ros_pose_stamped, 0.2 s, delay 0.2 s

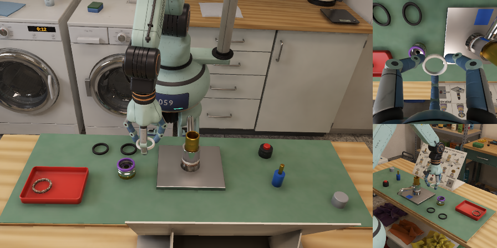R 454 -69 130, -1 0 -100, 50 86 0, 48, tips 0 -31 146, 27 16 146, -29 17 146. Base. Camera 1175 -7 764, -79 5 -62, 3 100 5
pose: {position: {x: 0.4543, y: -0.0691, z: 0.1304}, orientation: {x: -0.260, y: -0.966, z: 0.000, w: 0.004}}
gripper: {position: 0.0481}
thumb: {thumb_x: 0.0000, thumb_y: -0.0314, thumb_z: 0.1464}
index: {index_x: 0.0272, index_y: 0.0156, index_z: 0.1463}
middle: {middle_x: -0.0288, middle_y: 0.0166, middle_z: 0.1463}
base: {forward: 0.0000, left: 0.0000, turn_left: 0.000}

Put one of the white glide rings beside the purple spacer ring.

pose: {position: {x: 0.4634, y: -0.1245, z: 0.0808}, orientation: {x: -0.261, y: -0.965, z: 0.003, w: 0.002}}
gripper: {position: 0.0334}
thumb: {thumb_x: 0.0000, thumb_y: -0.0260, thumb_z: 0.1451}
index: {index_x: 0.0201, index_y: 0.0122, index_z: 0.1441}
middle: {middle_x: -0.0215, middle_y: 0.0123, middle_z: 0.1440}
base: {forward: -0.0001, left: -0.0001, turn_left: 0.000}
